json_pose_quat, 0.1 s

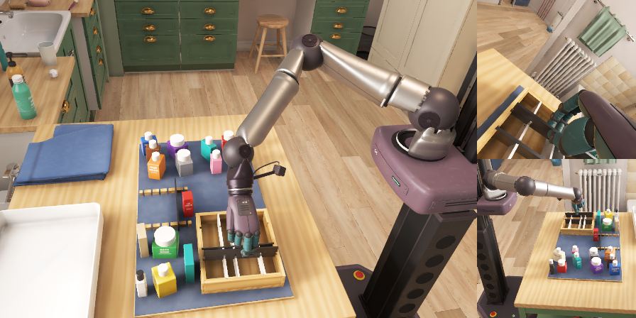R 535 136 88, 3 11 -99, -2 99 11, 0, tips 15 38 123, 24 53 125, 6 53 125, -10 43 56, -22 42 51. Base. Camera 707 745 872, -17 -76 -63, -98 17 6
{"arm": {"position": [0.535, 0.136, 0.088], "rotation": [0.018, -0.007, 0.998, 0.055], "gripper": 0.000, "thumb": [0.015, 0.038, 0.123], "index": [0.024, 0.053, 0.125], "middle": [0.006, 0.053, 0.125], "ring": [-0.010, 0.043, 0.056], "little": [-0.022, 0.042, 0.051]}, "base": [0.000, 0.000, 0.000]}

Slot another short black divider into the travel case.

{"arm": {"position": [0.535, 0.136, 0.081], "thumb": [0.015, 0.047, 0.120], "index": [0.023, 0.049, 0.124], "middle": [0.006, 0.049, 0.123], "ring": [-0.011, 0.043, 0.056], "little": [-0.021, 0.041, 0.051]}}
